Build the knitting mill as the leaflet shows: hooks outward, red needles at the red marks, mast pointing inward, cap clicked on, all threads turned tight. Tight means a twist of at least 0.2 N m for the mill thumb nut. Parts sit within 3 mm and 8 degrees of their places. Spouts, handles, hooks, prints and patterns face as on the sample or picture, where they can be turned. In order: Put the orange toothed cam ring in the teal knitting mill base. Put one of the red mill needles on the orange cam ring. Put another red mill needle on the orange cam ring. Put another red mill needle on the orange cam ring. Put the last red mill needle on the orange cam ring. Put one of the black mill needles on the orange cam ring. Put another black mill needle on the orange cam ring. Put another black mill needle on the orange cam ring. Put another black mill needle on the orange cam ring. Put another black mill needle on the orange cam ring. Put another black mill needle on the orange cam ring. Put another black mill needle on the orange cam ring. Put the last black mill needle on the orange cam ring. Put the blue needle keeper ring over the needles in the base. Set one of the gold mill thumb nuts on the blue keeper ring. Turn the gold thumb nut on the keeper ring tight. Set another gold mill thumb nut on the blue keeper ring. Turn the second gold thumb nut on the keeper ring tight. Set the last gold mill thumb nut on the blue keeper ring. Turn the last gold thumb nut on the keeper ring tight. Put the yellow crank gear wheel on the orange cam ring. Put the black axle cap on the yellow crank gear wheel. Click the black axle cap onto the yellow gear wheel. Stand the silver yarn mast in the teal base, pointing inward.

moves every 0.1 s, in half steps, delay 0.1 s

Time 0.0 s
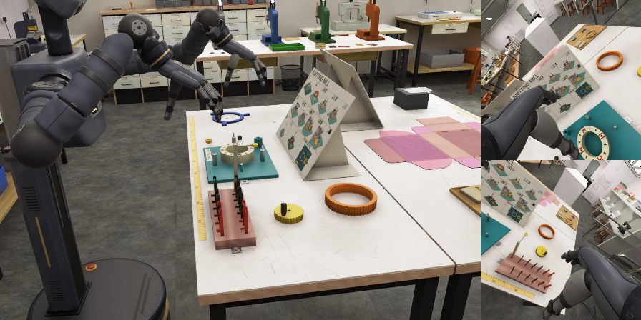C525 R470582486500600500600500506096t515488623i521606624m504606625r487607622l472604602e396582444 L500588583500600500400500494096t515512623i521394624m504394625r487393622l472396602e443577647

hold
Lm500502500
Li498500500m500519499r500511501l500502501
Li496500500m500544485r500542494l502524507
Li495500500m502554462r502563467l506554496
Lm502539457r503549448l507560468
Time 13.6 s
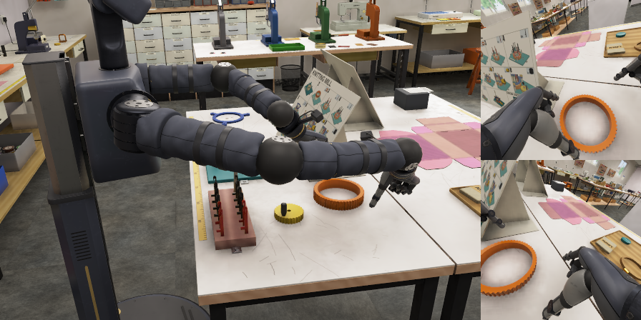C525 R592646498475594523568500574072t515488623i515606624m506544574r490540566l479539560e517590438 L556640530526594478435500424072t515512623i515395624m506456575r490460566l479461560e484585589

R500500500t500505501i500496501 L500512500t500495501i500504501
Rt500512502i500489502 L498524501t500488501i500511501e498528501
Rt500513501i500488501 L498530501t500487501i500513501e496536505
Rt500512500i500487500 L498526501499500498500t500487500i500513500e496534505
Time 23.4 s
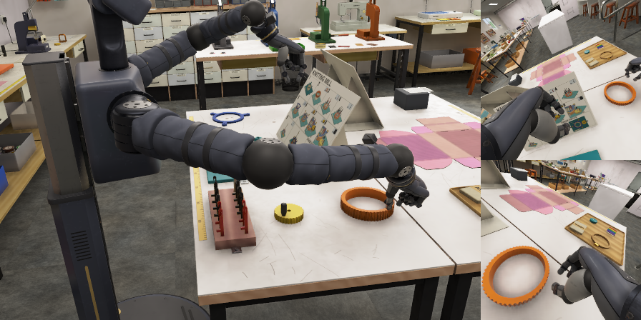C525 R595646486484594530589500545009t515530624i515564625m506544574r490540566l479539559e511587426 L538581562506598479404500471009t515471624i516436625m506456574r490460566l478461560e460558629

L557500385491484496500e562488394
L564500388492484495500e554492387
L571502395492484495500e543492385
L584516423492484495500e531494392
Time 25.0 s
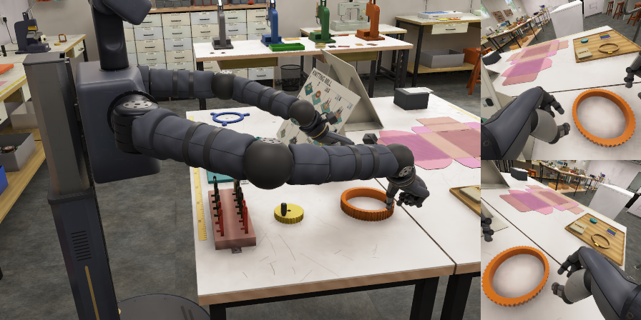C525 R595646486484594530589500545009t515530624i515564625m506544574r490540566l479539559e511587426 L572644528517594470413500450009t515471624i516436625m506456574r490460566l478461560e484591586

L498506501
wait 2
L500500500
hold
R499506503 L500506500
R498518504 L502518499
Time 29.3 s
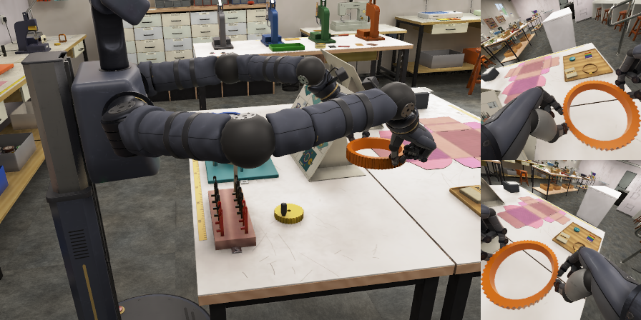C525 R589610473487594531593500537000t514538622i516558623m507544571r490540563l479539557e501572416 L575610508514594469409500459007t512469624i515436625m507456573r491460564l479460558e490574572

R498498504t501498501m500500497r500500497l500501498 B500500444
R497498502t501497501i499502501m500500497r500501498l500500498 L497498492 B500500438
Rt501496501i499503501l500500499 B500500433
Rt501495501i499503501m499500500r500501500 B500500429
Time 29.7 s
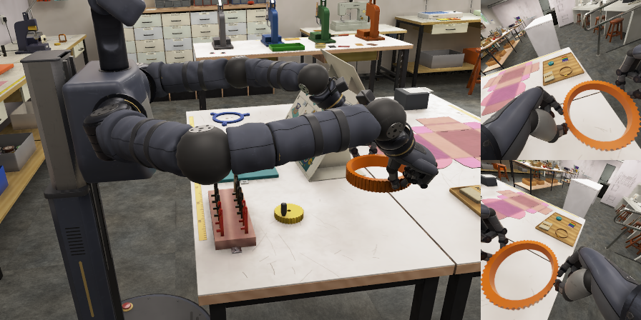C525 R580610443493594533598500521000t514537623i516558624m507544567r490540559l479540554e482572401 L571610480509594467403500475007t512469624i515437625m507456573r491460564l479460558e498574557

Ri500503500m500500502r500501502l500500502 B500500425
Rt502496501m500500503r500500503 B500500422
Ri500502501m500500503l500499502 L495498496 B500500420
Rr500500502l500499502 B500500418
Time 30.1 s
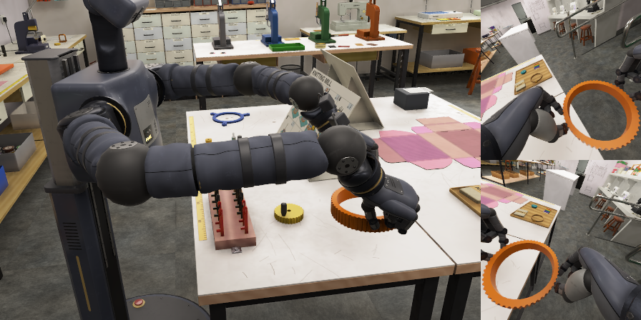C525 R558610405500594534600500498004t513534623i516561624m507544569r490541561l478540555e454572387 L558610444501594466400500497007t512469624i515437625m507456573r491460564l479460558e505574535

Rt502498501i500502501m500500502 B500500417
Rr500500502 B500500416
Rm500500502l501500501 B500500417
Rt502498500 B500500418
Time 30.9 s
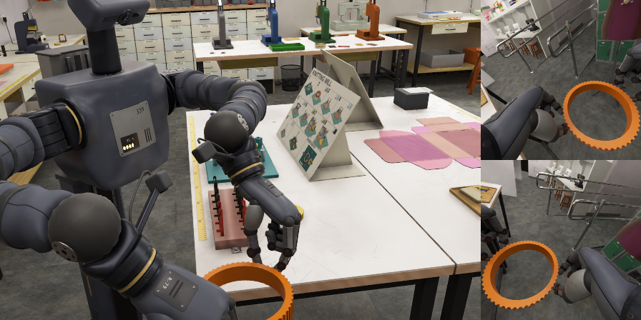C525 R487610346516594530587500451007t513531624i516563625m506544572r491541564l479539558e387572379 L505610380485594470411500545007t512469624i515437625m507456573r491460564l479460558e501574486

R503498505 B500500435
B500500440
B500500446
R506498506 L498498501 B500500452
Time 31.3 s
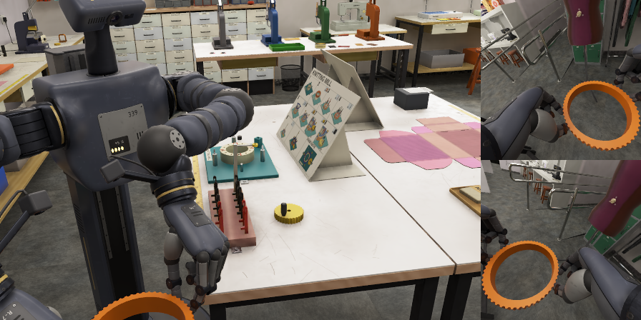C525 R451610333522594526575500434007t513531623i516563625m506544572r491541564l479539559e359572386 L475610363479594473421500562007t512469624i515437625m507456573r491460564l479460558e493574467

B500500458
B500500465
L498498501 B500500473
B500500480
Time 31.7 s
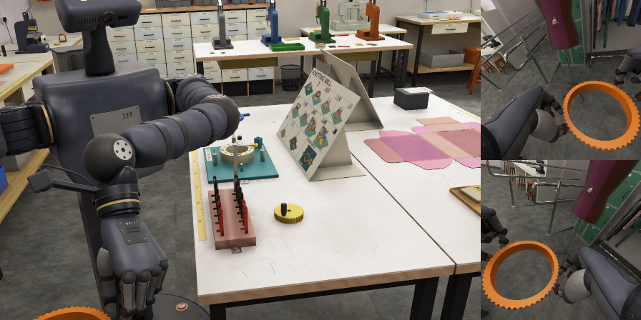C525 R426610329525594523566500425007t513531623i515563625m506544572r491541564l479539559e343572393 L455610355476594476430500572007t512469624i515437625m507456573r491460564l479460558e486574456

R508498505 B500500488
R509498504 L501498502 B499500495
B494500500
R505496504 B484500501
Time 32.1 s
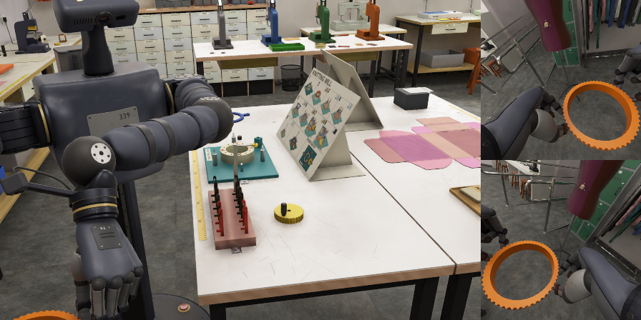C525 R419610328526594522563500422007t513531623i516563625m506544572r491541564l479539559e338572396 L448610353475594477433500575007t512469624i515436625m507456573r491460564l479460558e484574453

L493496504 B472500501
B461500501
B452500501
B445500501
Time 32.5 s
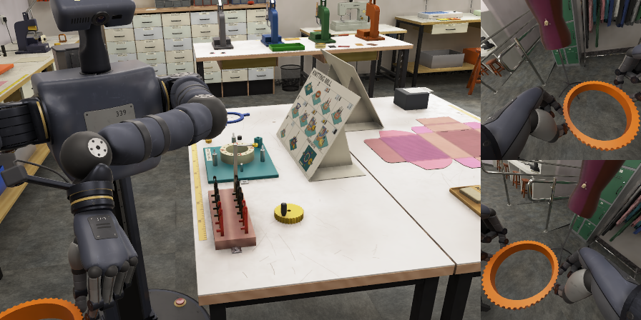C525 R414611337526594522563501423007t513531623i515563625m506544572r491541564l479539559e332572405 L443610362475594478433500574007t512469624i515436625m507456573r491460564l479460558e478574463

B439500501
B435500501
B434500501
B436500501
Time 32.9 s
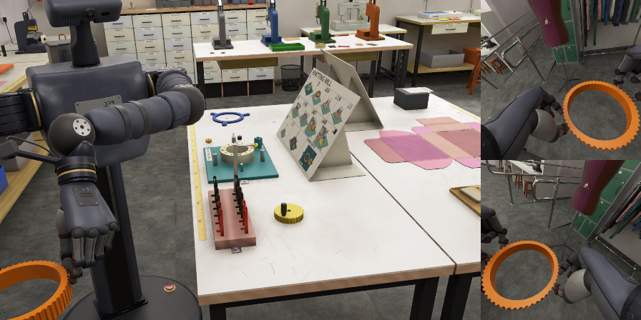C525 R400610359526594522563501423007t513531623i515563625m506544572r491541564l479539559e318572426 L429610384475594477433500574007t512469624i515436625m507456573r491460564l479460558e464574485

B439500501
B444500502
B452500501
B461500501
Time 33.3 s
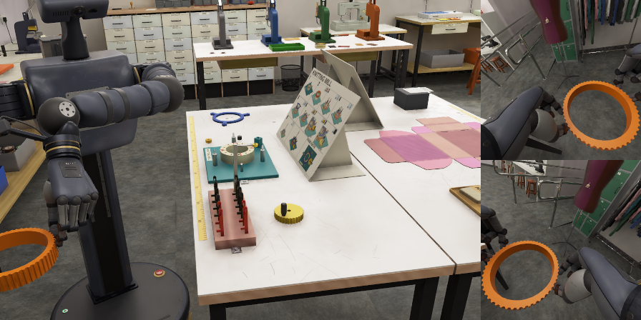C525 R386610382526594522564500423007t513531623i515563625m506544572r491541564l479539559e304572449 L415610407475594477433500574007t512469624i515436625m507456573r491460564l479460558e450574508

B471500501
B482500501
hold
B499500505
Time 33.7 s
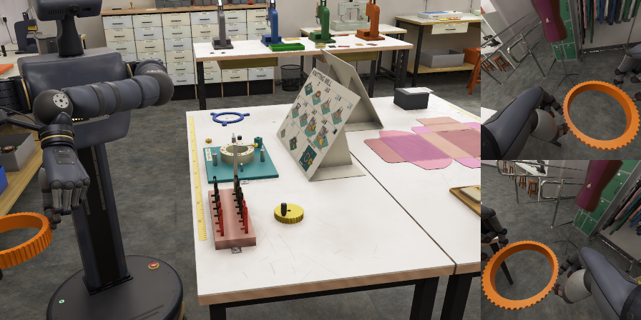C525 R379609394526594522564500423007t513531623i515563625m506544572r491541564l479539559e297572460 L408609419475594477433500574007t512469624i515436625m507456573r491460564l479460558e443574519

B500500514
B500500526
R507494507 L498496504 B500500536
R509496506 L502498503 B500500544
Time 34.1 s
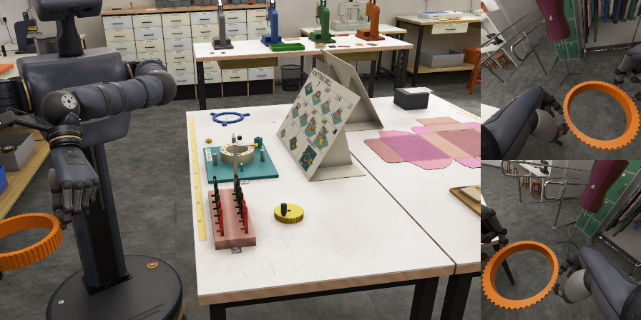C525 R386610394525594523567500426007t513531624i516563625m506544572r491541564l479539559e302572457 L414610420476594476430500571007t512469624i515436625m507456573r491460564l479460558e445574522

B500500552
R507500503 B500500560
L498498501 B500500566
R506496506 B500500571
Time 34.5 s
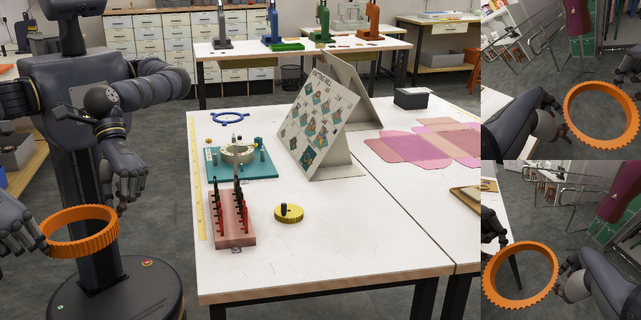C525 R415610400521594527578500437007t513531623i515563625m506544572r491541564l479539559e322572449 L439610430480594473420500559007t512469624i515436625m507456573r491460564l479460558e453574536

B500500575
B500500579
L497498499 B500500580
L497498499 B500500580
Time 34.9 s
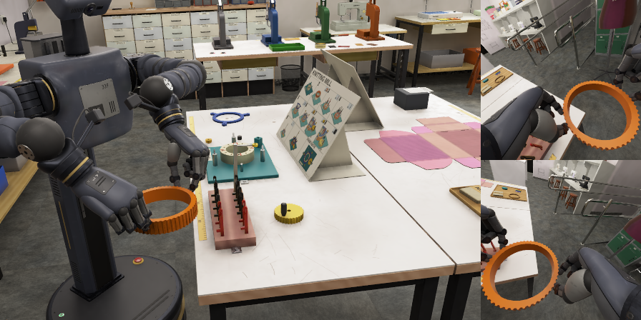C525 R455610416515594531590500456007t513531623i516563625m506544572r491541564l479539559e353572443 L471610451487594469408500540007t512469624i515436625m507456573r491460564l479460558e462574557

R502496506 B500500580
B500500578
B500500574
B500500569
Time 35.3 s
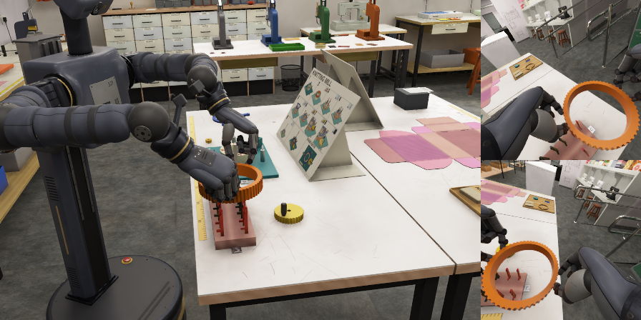C525 R492610444507594533598501479007t513531623i516563625m506544572r491541564l479539559e387572445 L500610481494594466401500517007t512469624i515436625m507456573r491460564l479460558e465574582

R498498504502498499500 B500500563
L495498496 B500500556
B500500549
B500500540
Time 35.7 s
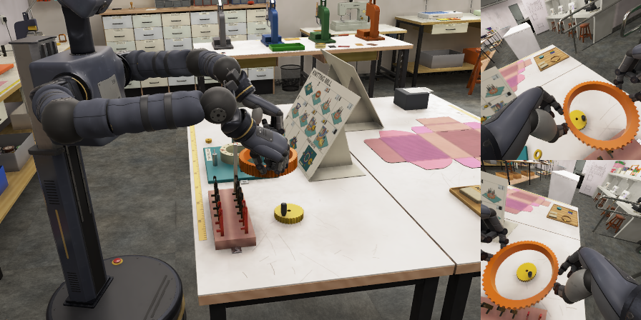C525 R517610471500594534600501499007t513531623i515563625m506544572r491541564l479539559e413572452 L517610510501594466400500497008t512469624i515437625m507456573r491460564l479460558e463574601

R499498503 L497498495 B500500531
R498498501 L496498493 B500500521
B500500511
R496496500 L496498493
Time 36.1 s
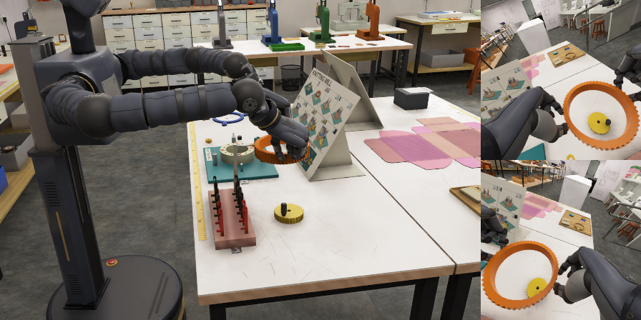C525 R527610487497594534600500509007t513531623i515563625m506544572r491541564l479539559e426572458 L523610525504594466401500487008t512469624i515436625m507456573r491460564l479460558e460574611

hold
hold
R500498504500500500500
hold
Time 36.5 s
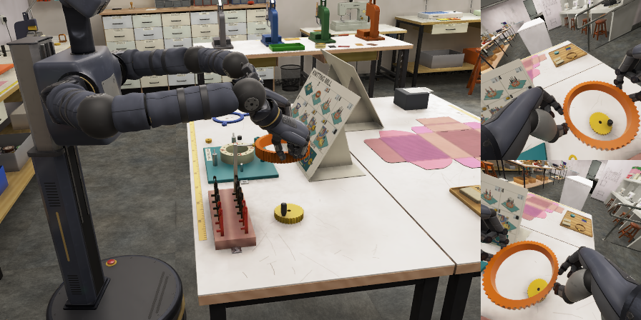C525 R527610487497594534600500509007t513531624i515563625m506544572r491541564l479539559e426572458 L523610526505594466401500487008t512469624i515437625m507456573r491460564l479460558e460574611

hold
hold
R494486513500502500500 L494486506
R486474530500504500500 L491474523500504500500
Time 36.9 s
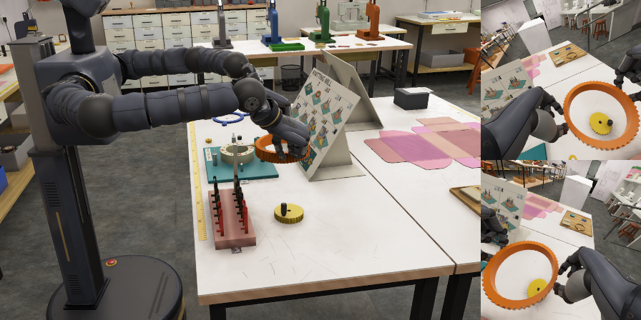C525 R527610487497594534600501509007t513531623i515563625m506544572r491541564l479539559e426572458 L523610526504594466401500487008t512469624i515436625m507456573r491460564l479460558e460574611

R468472565500508500500 L482472557500510500500e517484579
R451478598500514500500 L471478592498516501500e523486621
R440486621500518500500 L466488614498520501500e516496644
R436492631502520499500 L463496624498520501500e504506647
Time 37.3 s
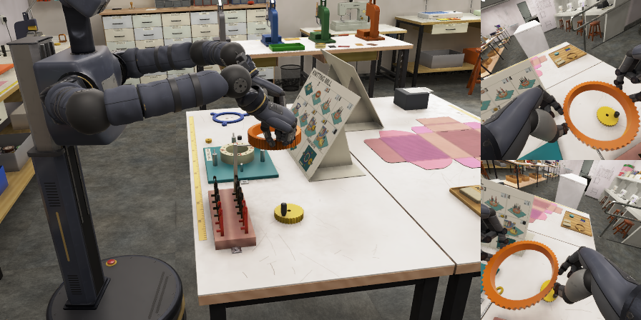C525 R520605502499594534600501500007t513531623i515563625m506544572r491541564l479539559e422568456 L519605540502594466400500495008t512469624i515437625m507456573r491460564l479460558e464571627

R435496632502520499500 L462498622498520501500e490508644
R434500630500518500500 L462498619500522500500e476512641
R434500630500518500500 L462500619500522500500e467516630
R435502632503520501500 L461504620499522503500e457520625
